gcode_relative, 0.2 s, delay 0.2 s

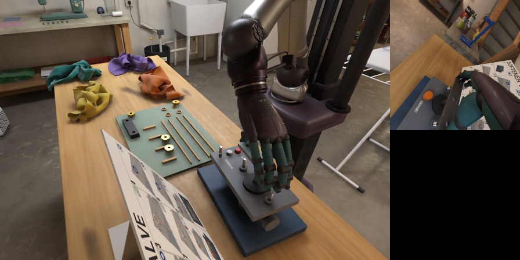R 513 346 162, 5 3 -100, 12 99 3, 96, tips 16 -23 117, 21 116 119, 4 116 121, -13 108 121, -29 105 102. Base. Camera 793 585 492, -38 -71 -59, -89 46 1

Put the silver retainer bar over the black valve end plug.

G91 G1 X0.7 Y0.3 Z-7.1
